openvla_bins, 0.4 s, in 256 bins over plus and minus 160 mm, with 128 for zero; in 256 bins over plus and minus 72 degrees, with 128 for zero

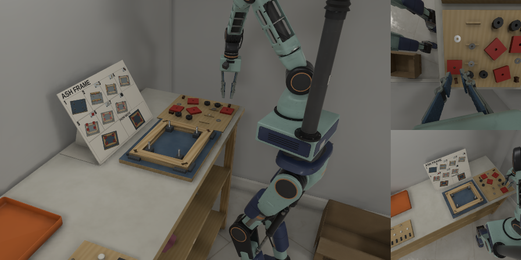R 155 -176 1655, -4 86 50, -99 -8 7, 26. Base. Camera 772, 4 -86 -50

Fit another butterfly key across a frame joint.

142 126 170 128 136 132 48 128 128 128
